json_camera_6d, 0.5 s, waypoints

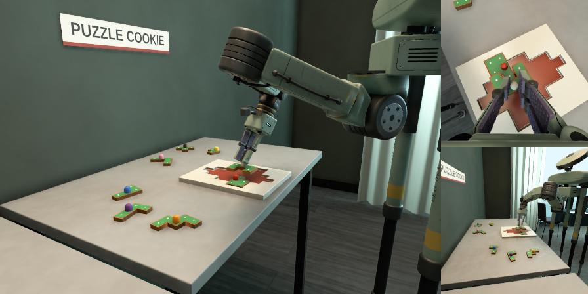R 75 32 957, -43 90 -4, -50 -20 84, 16. Base. Camera 336, 0 -97 -24
{"arm": {"position": [0.075, 0.032, 0.957], "rotation": [-0.751, -0.376, -0.543, -0.504, -0.204, 0.839], "gripper": 0.016}, "base": [0.000, 0.000, 0.000]}

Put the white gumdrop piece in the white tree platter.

{"arm": {"position": [0.077, 0.038, 0.960], "rotation": [-0.751, -0.376, -0.542, -0.504, -0.204, 0.839], "gripper": 0.013}, "base": [0.000, 0.000, 0.000]}
